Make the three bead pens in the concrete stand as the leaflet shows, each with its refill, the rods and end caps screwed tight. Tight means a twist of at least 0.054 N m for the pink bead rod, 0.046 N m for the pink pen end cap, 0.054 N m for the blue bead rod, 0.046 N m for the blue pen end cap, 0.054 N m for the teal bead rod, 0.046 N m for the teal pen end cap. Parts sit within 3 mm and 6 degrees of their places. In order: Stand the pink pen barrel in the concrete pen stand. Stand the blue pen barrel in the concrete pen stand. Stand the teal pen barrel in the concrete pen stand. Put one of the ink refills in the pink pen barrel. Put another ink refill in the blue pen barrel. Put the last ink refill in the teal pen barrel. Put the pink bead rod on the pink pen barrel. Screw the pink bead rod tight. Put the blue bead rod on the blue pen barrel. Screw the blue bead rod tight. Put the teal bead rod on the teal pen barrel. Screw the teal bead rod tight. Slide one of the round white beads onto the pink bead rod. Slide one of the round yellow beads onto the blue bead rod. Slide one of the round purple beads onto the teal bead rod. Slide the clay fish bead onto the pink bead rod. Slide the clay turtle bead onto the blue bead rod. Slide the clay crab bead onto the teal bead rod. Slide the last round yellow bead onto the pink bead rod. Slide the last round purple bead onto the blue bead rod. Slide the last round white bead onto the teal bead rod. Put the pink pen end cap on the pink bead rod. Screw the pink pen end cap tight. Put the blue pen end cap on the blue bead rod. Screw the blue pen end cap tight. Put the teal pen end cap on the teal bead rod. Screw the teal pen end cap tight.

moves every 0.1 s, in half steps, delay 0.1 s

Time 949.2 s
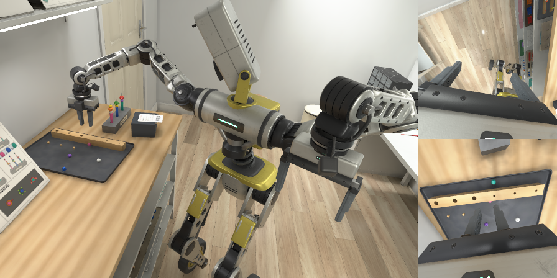C531 R381664517501600500600499490028e439590556 L557596355500600500419500558110e613561396

R465544410
R466542415500502502500
R471534429
R480524447
R489514470
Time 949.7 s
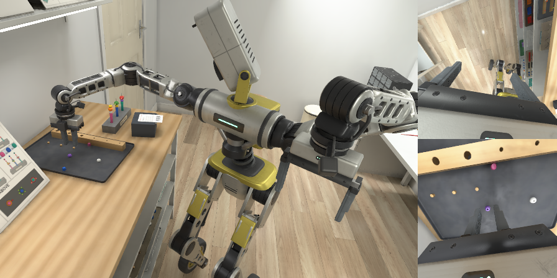C531 R373674497500600500599500489028e427612545 L557596355500600500419500558110e613561396

R495506487
hold
hold
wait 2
R500514500
R502530500
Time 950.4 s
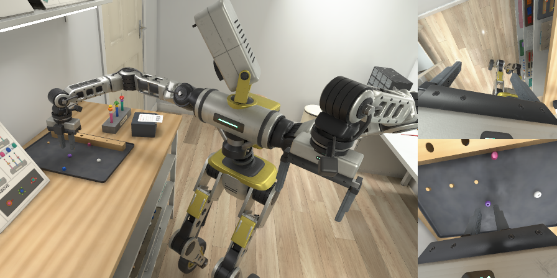C531 R373675495500600500599500489028e426614544 L557596355500600500419500558110e613561396

R502538500
R500538500
R500532500
R500524500
R500512500
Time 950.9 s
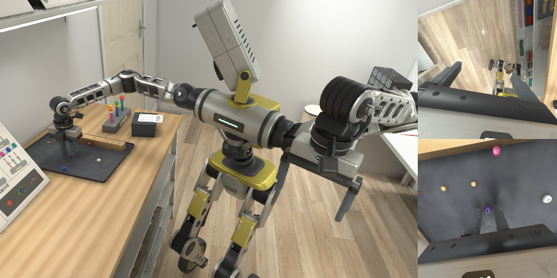C531 R373685495500600500599500489028e425617543 L557596355500600500419500558110e613561396

hold
hold
R500500500500500500482
hold
hold
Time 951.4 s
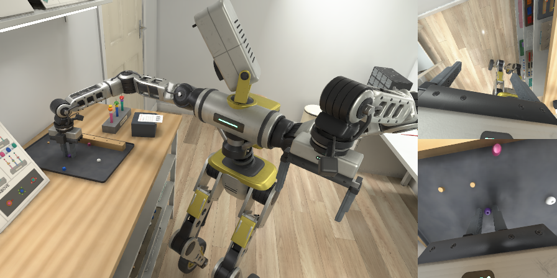C531 R373685495500600500599500489013e425617543 L557596355500600500419500558110e613561396

hold
R500498500
R500482500
R500462502
R505442513
R509432529
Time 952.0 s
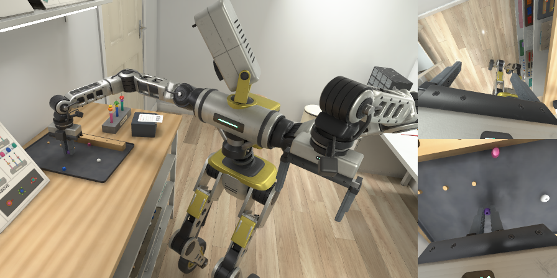C531 R373676497499600500599501489014e426613545 L557596355500600500419500558110e613561396

R518434551
R525442572500502498500e540412542
R527448584e551416542
R528450588e556424538
R530452587500502500500e559434536
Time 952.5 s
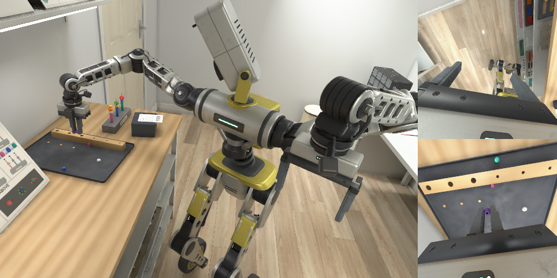C531 R379663515500600500599500488014e437592555 L557596355500600500419500558110e612562396

R528454588
R529458590
R529462592502502498500
R532468593
R532472593
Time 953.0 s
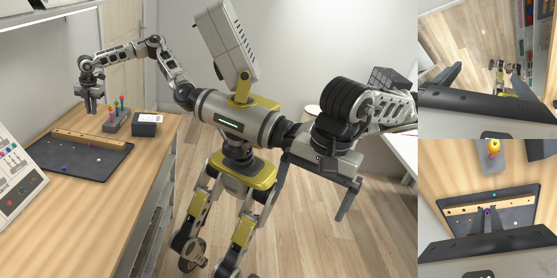C531 R387652539500600500599500487014e453580563 L557596355500600500419500558110e612561396

R532476595500502500500
R533480597
R531482600
R531486598502502500500
R529488592
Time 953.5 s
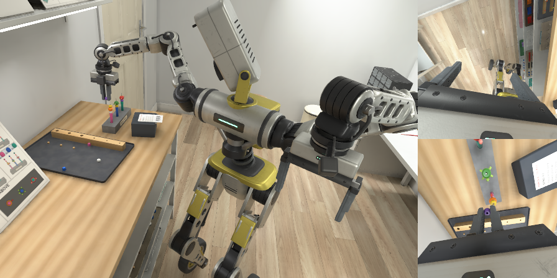C531 R396647565500600500599500485014e466578568 L557596355500600500419500558110e612561396

R527492580
R518504553500502500500
R508516525
R502514508
hold
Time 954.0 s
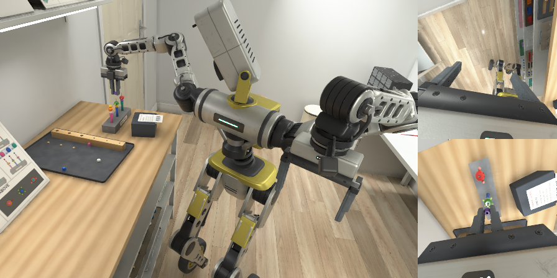C531 R400648577500600500599500484014e470580570 L557596355500600500419500558110e613561396

hold
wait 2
R502510498
R501520496
R501520496
R500516498e499510504
